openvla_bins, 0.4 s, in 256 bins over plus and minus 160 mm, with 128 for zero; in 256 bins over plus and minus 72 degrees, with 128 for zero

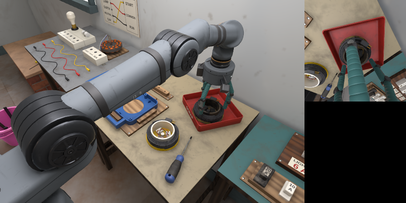R 238 13 761, 4 72 69, 72 -50 48, 104. Base. Camera 594, -4 -73 -68

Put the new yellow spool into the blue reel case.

98 122 99 128 128 128 213 128 128 128
